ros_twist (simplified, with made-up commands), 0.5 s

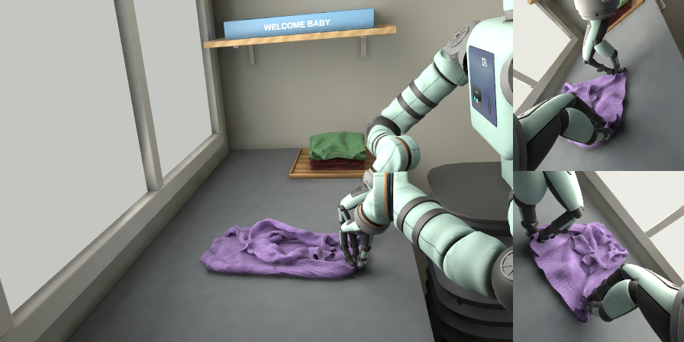R 347 2 803, 0 0 -100, 100 9 0, 0, tips 12 27 104, 17 37 104, 6 38 105. L 342 132 807, 1 -1 -100, -70 71 -1, 0, tips 12 -30 105, 17 -41 105, 4 -41 107. Base. Camera 339 958 1290, 21 -92 -32, -98 -20 -9

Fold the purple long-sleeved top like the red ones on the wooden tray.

right_twist: {linear: {x: -0.010, y: 0.000, z: -0.001}, angular: {x: 0.00, y: 0.00, z: 0.00}}
right_gripper: {position: 0.000}
right_thumb: {thumb_x: 0.000, thumb_y: 0.000, thumb_z: 0.000}
right_index: {index_x: 0.000, index_y: 0.000, index_z: 0.000}
right_middle: {middle_x: 0.000, middle_y: 0.000, middle_z: 0.000}
left_twist: {linear: {x: -0.010, y: -0.003, z: -0.004}, angular: {x: 0.01, y: 0.01, z: 0.01}}
left_gripper: {position: 0.000}
left_thumb: {thumb_x: 0.001, thumb_y: -0.004, thumb_z: -0.002}
left_index: {index_x: -0.001, index_y: 0.002, index_z: -0.001}
left_middle: {middle_x: 0.000, middle_y: 0.000, middle_z: 0.000}
cmd_vel: {linear: {x: 0.000, y: 0.000}, angular: {z: 0.000}}
